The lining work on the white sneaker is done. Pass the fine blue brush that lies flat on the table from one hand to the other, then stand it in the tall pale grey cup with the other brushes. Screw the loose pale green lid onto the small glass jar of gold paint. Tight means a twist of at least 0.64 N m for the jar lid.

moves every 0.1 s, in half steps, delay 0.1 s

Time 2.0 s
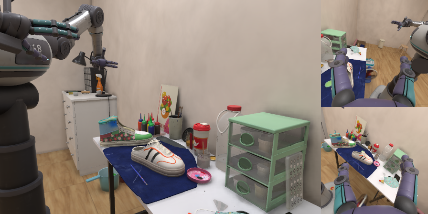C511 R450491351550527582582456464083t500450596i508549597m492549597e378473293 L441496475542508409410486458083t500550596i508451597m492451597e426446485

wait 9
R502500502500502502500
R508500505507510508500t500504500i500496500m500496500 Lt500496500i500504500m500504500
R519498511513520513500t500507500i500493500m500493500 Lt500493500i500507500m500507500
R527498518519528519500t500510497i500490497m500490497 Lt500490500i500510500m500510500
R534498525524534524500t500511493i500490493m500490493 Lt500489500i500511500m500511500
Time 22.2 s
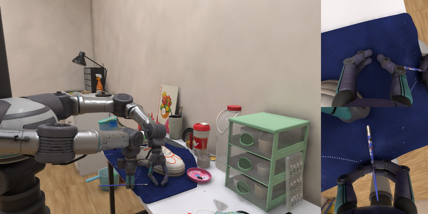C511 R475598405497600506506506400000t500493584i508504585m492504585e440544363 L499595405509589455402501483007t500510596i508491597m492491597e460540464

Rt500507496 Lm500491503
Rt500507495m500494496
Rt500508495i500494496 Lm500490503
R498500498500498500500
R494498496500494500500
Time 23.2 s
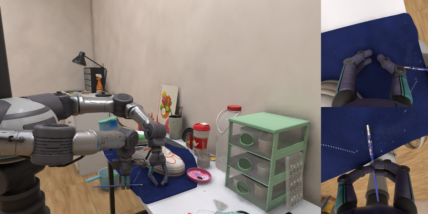C511 R471598403497600505512506401000t500493585i508504585m492504585e441542357 L499595405509589455402501483007t500510596i508491597m492491596e460540464

R468500498
R468500496
R468500496
R466500497 Lm500487504
R468500496
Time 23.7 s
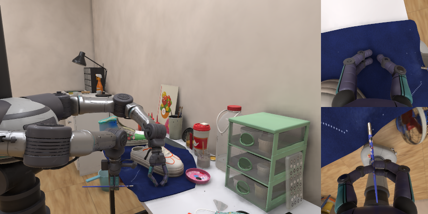C511 R462597402497600505512506401000t500493585i508504585m492504585e441541351 L499595405509589455402501483007t500510596i508491597m492493596e460540464

R468500496 Lm500486504
R468500496
R468500496 Lm500486504
R470500496
R472498498 L500496500m500485505
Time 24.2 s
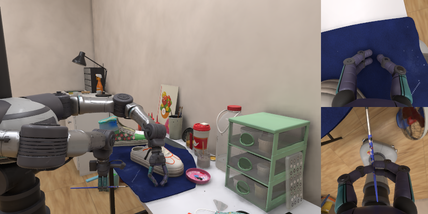C511 R453598401497600505512506401000t500493585i508504585m492504585e441539347 L499595405509589455402501483007t500510596i508491597m492492596e460540464

R476500498 L500474500
R484500497 L500452500m500488503
R492500499 L498442500m500503499
L498452500m500510497
L500474500m500511497
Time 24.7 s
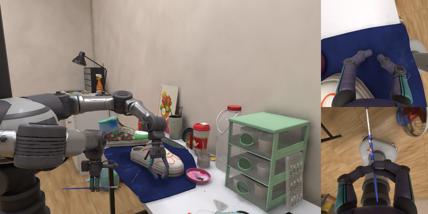C511 R448597400497600505512506401000t500493585i508504585m492504585e441538346 L499587405508589455402500483013t500510596i508491597m492479600e460536465

hold
Lm500504499
Lm500502499
hold
hold
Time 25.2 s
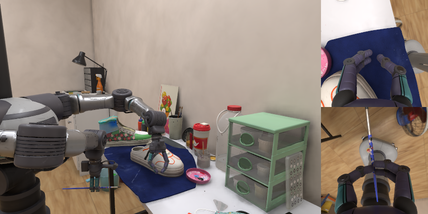C511 R448598401496600505512506401000t500493585i508504585m492504585e441539346 L499584405508589455402500483008t500510596i508491597m492490597e460535466

hold
Lt500502501i500498501m500499501
Lt500511503i500490503m500490503
Lt500525503i500476503m500476503
Lt500534500i500466500m500466500
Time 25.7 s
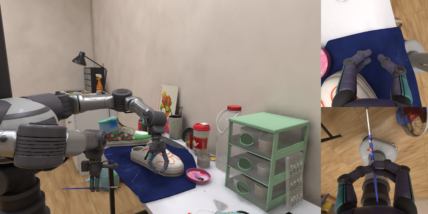C511 R448598401496600505512506401000t500493585i508504585m492504585e441539346 L499584405508589455402500483012t500512597i508489598m492489598e460535466

Lt500530497i500469497m500468497
Lt500520496i500479496
Lm500490497
hold
hold
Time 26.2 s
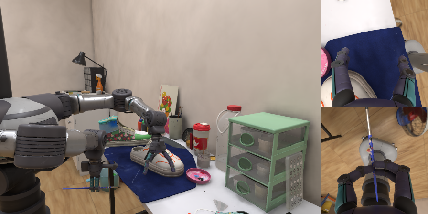C511 R448598401496600505512506401000t500493585i508504585m492504585e441539346 L499584405508589455402500483083t500549596i508452597m492452597e460535466

R512476497505498492500 L500484502496494500500t500497500i500503500m500503500
R527454492510500479500 L500468502490488501500t500493500i500507500m500507500
R539436487518500469500 L500452504486484501500t500490498i500510498m500510498
R547426486521500464500 L500444506482480503500t500489494i500510494m500511494
R549430486523500462500 L500440506482478503500t500490492i500511491m500511491
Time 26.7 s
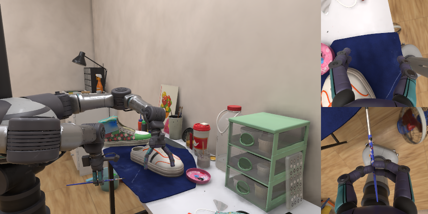C511 R454589399510599513513512402000t500493585i508504585m492504585e440533341 L499578406511586450403499476074t500543596i508458597m492458597e458533468

R551444484523500460500e482486451 L498440504482478503500t500492491i500511490m500510490
R551456484523500460500 L498440504480480504500t500492492i500510492m500510492
R551466484523502460500 L498442504480480504500t500491495i500510495m500510495
R551468486523502460500t500508494i500493495m500493495 L494448504482478501500t500491497i500510498m500510498
R551470486523500460500 L490454501482478501500t500491499i500510499m500510499
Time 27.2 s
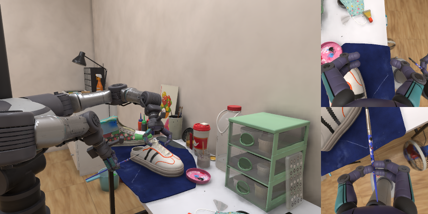C511 R468575396543584534520527406000t500493585i508504585m492504585e436529328 L499562407520577439410490458043t500529585i508474585m492475585e454529475

R551470486521500460500 L484462499482478503500t500492500i500505500m500505500
R549472484521500462500 L480470498480478504500t500496500i500505500m500505500
R543476487520500466500 L473478494480478504500t500496500m500504500
R533482489516500475500 L469484492482478503500t500499500i500503500m500503500
R518490495509500485500 L467486490482478501500t500498500
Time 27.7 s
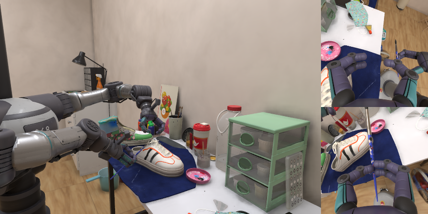C511 R482567393567556548531538413000t500493585i508504585m492504585e432535321 L495552406532566432421479443024t500519584i508484585m492484585e449527481

R506496500 L465490491482478501500t500497500
L463490491480480504500t500498499i500502499m500502499
L463492491480480504500t500499500i500501500m500500501
L471496484482480503500m500501500
L480502477486482503500t500499500i500499500m500499500e510512495
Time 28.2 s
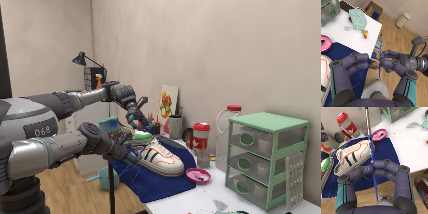C511 R484565392571550550534539414000t500493585i508504585m492504585e432537320 L486549404545554429433467433018t500516584i508486584m492486584e445527485

L496510474490490503500t500499500i500499500e517510487
L510514475496496500500e522508476
L514514479e520502476
L511512483
L505506490
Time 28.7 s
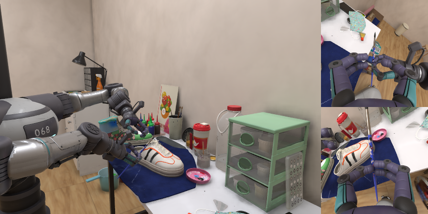C511 R484565392571550550534539414000t500493585i508504585m492504585e432537320 L486551397550550429439462430018t500515584i508486584m492486584e449529481

hold
hold
hold
L504502496500500502500
L507506491
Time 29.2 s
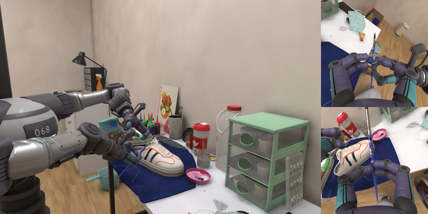C511 R484565392571550550534539414000t500493585i508504585m492504585e432537320 L486552396550550429439462430018t500515584i508485584m492485584e450529480

L511512487500500504500
L513514485
L513514483500500504500
L513512483502500504500
L511510485
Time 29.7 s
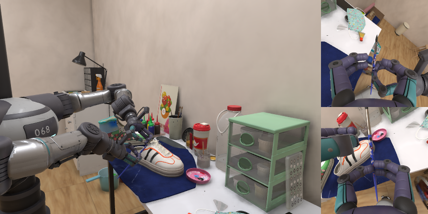C511 R484565392571550550534539414000t500493585i508504585m492504585e432537320 L489555393548552429440460430018t500515584i508485584m492485584e453529476

L509508487500500502500
L504506494
hold
hold
L500498500
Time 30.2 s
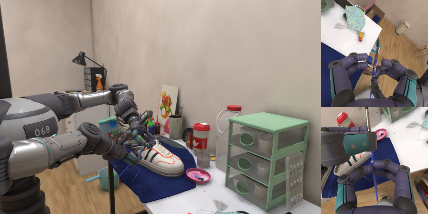C511 R484565392571550550534539414000t500493585i508504585m492504585e432537320 L491557390547553429441459430018t500515584i508485584m492485584e455529473

Lt500498500i500501500m500501500
Lt500495500i500505500m500504500
hold
Lt500496500i500505500m500504500
Lt500497500i500505500m500504500
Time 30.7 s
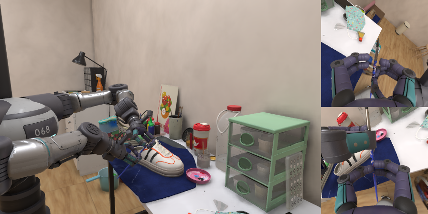C511 R484565392571550550534539414000t500493585i508504585m492504585e432537320 L491557390547553430441460430012t500512584i508489585m492488584e455529473

Li500505500m500504500
Lt500497500i500505500m500504500
Lt500497500i500505500m500505500
Lt500496500i500505500
Lt500501500i500500499m500505501
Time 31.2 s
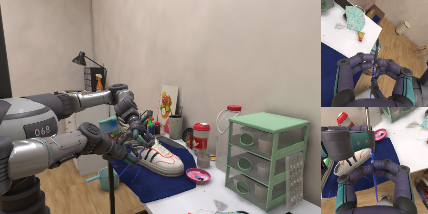C511 R484565392571550550534539414000t500493585i508504585m492504585e432537320 L491557390547553430441460430003t500508584i508495585m492493584e455529473

L500500500t500500499i500501499m500501500
Lt500497497i500503497m500501498
Lt500494496i500504498m500502497
Lt500495497
hold
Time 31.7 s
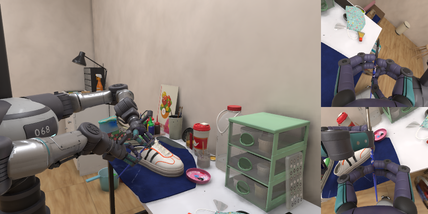C511 R484565392571550550533539414000t500493585i508504585m492504585e432537320 L491557390547553430441460430001t500508584i508496584m492495584e455529473

Lt500497499m500502500
hold
Rt500506496i500495497m500495497
Rt500502499i500498499m500498499
Rt500499500i500501500m500501500
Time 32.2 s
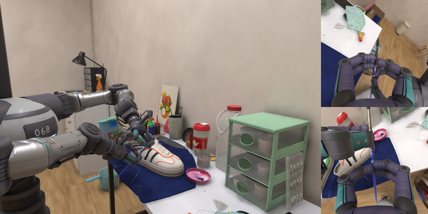C511 R484565392571550550533539414000t500493585i508504585m492504585e432537320 L491557390547553430441460430000t500507584i508496585m492496584e455529473

hold
Rt500499500i500501500m500501500 Lt500496497i500505497m500503498
Rt500498500i500501500m500501500
Rt500496500i500503500m500503500
Rt500494500i500507500m500507500
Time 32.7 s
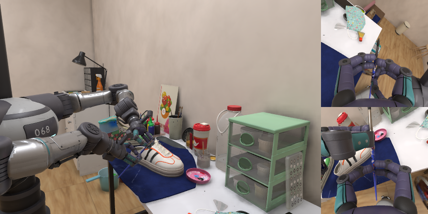C511 R484565392571550550534539414002t500492585i508506585m492505585e432537320 L491557390547553430441460430000t500507584i508496585m492495584e455529473

Rt500491500i500510500m500510500
Rt500490500i500512500m500512500
Rt500492499m500510499
hold
Rm500503500
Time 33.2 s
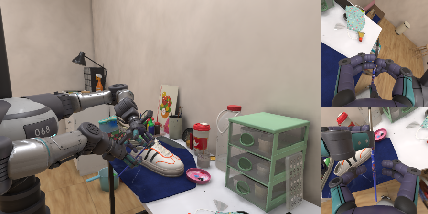C511 R484565392571550550534539414025t500481585i508517585m492517585e432537320 L491557390547553430441460430000t500507584i508496585m492495584e455529473

hold
hold
hold
hold
hold
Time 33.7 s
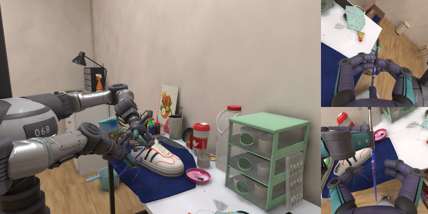C511 R484565392571550550534539414030t500479584i508520585m492520585e432537320 L491557390547553430441460430000t500507584i508496585m492495584e455529473

hold
hold
R496498498
R483488487
R468476476 L500496502
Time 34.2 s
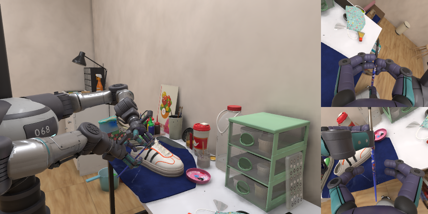C511 R484565392571550550534539414030t500479584i508520585m492520585e432537320 L491557390547553430441460430000t500507584i508496585m492495584e455529473

R455474461496496494500e465488457 L503474514502496498500
R452480451491490489500e452492449 L508452529502492496500
R464494449487486485500 L514436551503486492500
R478508454483482483500 L521432571505478490500
R487514457483482481500 L527440586507472485500
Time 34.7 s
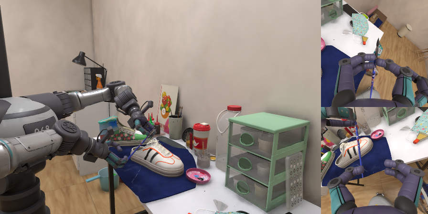C511 R474561381571547552541531415030t500479584i508520585m492520585e422534308 L493549397553552433444463426000t500507584i508496585m492495584e452526478

R487516455482480479500 L529456594509468481500
R487516455482480479500 L532464598509464481500
R487514457483482481500 L534464600509464481500
R489512463485484483500 L534464600508464479500
R492510471489488487500 L532464600508464479500
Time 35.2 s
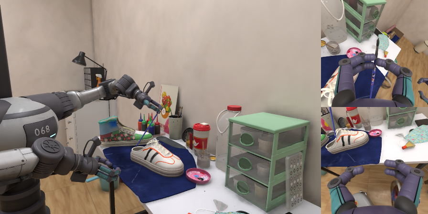C511 R471565370570543557560508420030t500479584i508520585m492520585e411534300 L501536422577546457464476410000t500507584i508496585m492495584e441525488

R497504484493494492500 L530466600509464481500
L524470602509466483500
R500500500 L516478607509468483500
L508484608507472483500
L500490610507474485500
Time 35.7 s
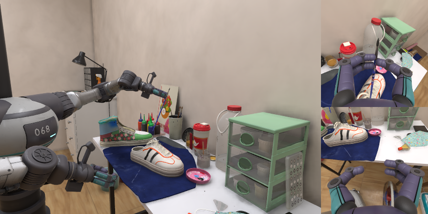C511 R470566366570542559564500423030t500479584i508520585m492520585e407534298 L508528450593534488491488401000t500507584i508496585m492495584e432530495

L494494611505476488500t500496499
L490496611505476488500
L490496609505478488500
L490496609505478488500
L490496611507478487500
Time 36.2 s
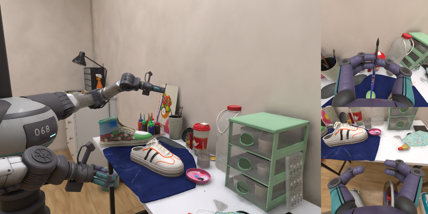C511 R470566366570542558564500423030t500479584i508520585m492520585e407534298 L506526480597522511512493401000t500507584i508496585m492495584e419539500

L490496611507476487500e466516507
L490496611505476488500
L490496609505478488500
L490496607505478488500
L493498593505480490500
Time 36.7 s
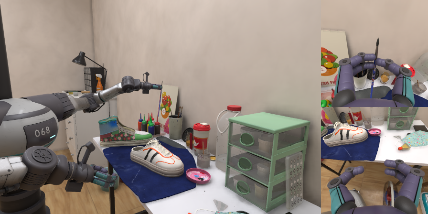C511 R470566366570542558564500423030t500479584i508520585m492520585e407534298 L503525511594510532532496405000t500507585i508496585m492495584e412544501

L493498571503486492500
L497498538502492496500
L499500512
L500500500
hold
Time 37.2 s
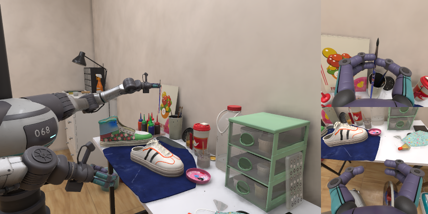C511 R470566366570542558564500423030t500479584i508520585m492520585e407534298 L501525526591504542542496409000t500507585i508496585m492495584e411544501

hold
hold
L519500507
L541500515
L560502524
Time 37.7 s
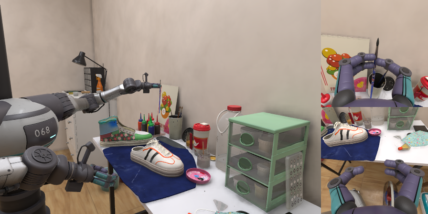C511 R470566366570542558564500423030t500479584i508520585m492520585e407534298 L502525527591504542542496409000t500507585i508496585m492495584e412544501

L570506527
L568518525498500498500
L558534522
L533556516500498500500
L513572507
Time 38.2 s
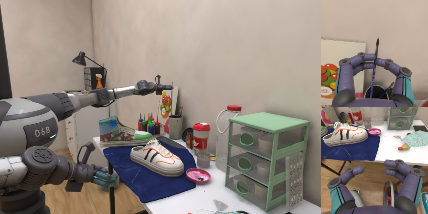C511 R470566366570542558564500423030t500479584i508520585m492520585e407534298 L519529533591503542542495409000t500507585i508496585m492495584e428535497

L502578500
L498576500
L498574500
L500570498
L500556498
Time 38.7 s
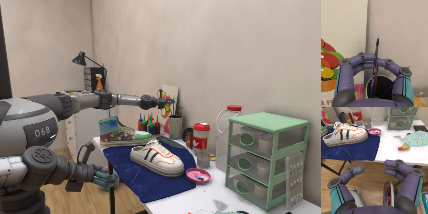C511 R470566366570542558564500423030t500479584i508520585m492520585e407534298 L520549534590504543543496410000t500507585i508496585m492495584e431539496

L500540500
L500528502
L500520500
L500510498500502500500
Lt500496498i500506496
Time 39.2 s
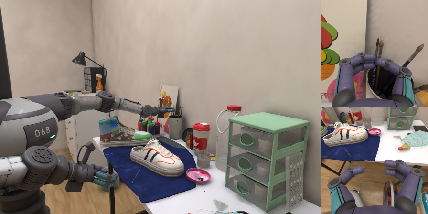C511 R470566366570542558564500423030t500479584i508520585m492520585e407534298 L521560534590503543543495410000t500507585i508496585m492495584e433541494

hold
hold
hold
Lt500497498i500505497m500503499
Lt500499499i500502498m500501499
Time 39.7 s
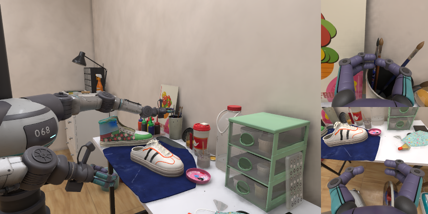C511 R470566366570542558564500423030t500479584i508520585m492520585e407534298 L521560534591504542542495409000t500507585i508496585m492495584e433541494

Lt500501500i500499500m500499500
hold
Lt500501500i500499500m500499500
Lt500502500i500499500m500498500
Lt500503500i500497500m500497500
